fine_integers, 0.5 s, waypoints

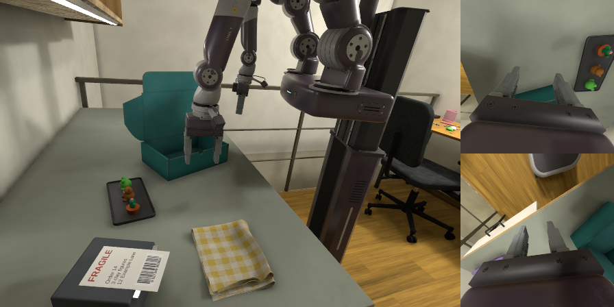R 295 -203 149, 6 0 -100, 6 100 0, 40. L 406 270 119, 1 0 -100, 96 27 1, 69. Base. Camera 347 888 413, -3 -92 -40, -100 -1 9
29470,-20331,14924,879,30760,22,3966,40602,26955,11918,18945,24906,132,6901,0,0,0

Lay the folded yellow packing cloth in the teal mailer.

29469,-20327,14919,885,30757,25,3966,35624,37514,8043,3176,31299,339,7901,-9,1,-4
